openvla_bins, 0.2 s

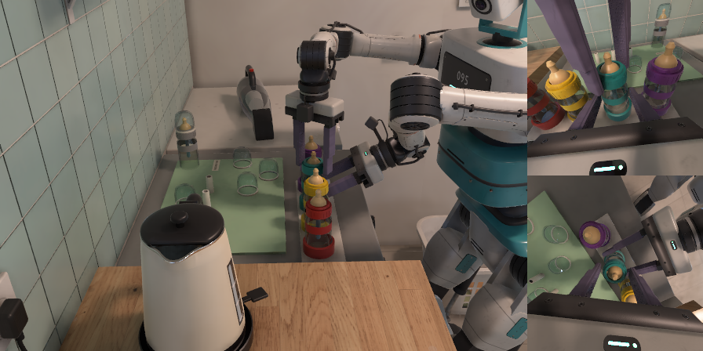R 118 -28 1223, 4 88 47, 77 27 -58, 67. L 118 33 1254, -87 43 24, 1 -47 88, 66. Base. Camera 679, -4 -88 -47

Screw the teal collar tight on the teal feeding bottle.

128 128 128 128 127 127 133 128 128 128 128 128 128 132 128 128 128
